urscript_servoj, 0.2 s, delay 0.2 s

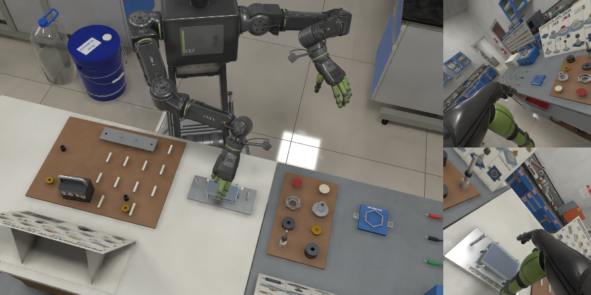R joints 84 -8 -85 52 42 -94 76, 609 28 105, -5 -19 -98, 93 -37 2, 96, tips 15 -12 123, 23 106 124, 6 106 125, -10 41 66, -21 39 60. L joints 12 84 16 134 55 -95 64, 400 422 269, 22 13 -97, -83 -49 -26, 96, tips 15 12 123, 21 -106 124, 4 -106 125, -13 -107 122, -28 -104 102. Torso joints 422. Base. Camera 1397 -104 1510, -55 8 -83, 12 99 2
servoj([1.4644, -0.1420, -1.4912, 0.9041, 0.7381, -1.6422, 1.3273]) # right
rq_move(0) # right
set_thumb([0.015, -0.012, 0.123]) # right
set_index([0.023, 0.106, 0.124]) # right
set_middle([0.006, 0.106, 0.125]) # right
set_ring([-0.010, 0.041, 0.066]) # right
set_little([-0.021, 0.039, 0.060]) # right
servoj([0.2146, 1.4703, 0.2740, 2.3324, 0.9664, -1.6661, 1.1097]) # left
rq_move(0) # left
set_thumb([0.015, 0.012, 0.123]) # left
set_index([0.021, -0.106, 0.124]) # left
set_middle([0.004, -0.106, 0.125]) # left
set_ring([-0.013, -0.107, 0.122]) # left
set_little([-0.028, -0.104, 0.102]) # left
set_torso([0.422])
set_base([0.000, 0.000, 0.0000])

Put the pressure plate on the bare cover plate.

servoj([1.4642, -0.1552, -1.4928, 0.8817, 0.7376, -1.6362, 1.3207]) # right
set_thumb([0.016, -0.012, 0.123]) # right
set_ring([-0.010, 0.041, 0.065]) # right
servoj([0.2091, 1.4564, 0.2800, 2.3233, 0.9582, -1.6664, 1.0948]) # left
set_base([0.015, 0.042, 0.0016])
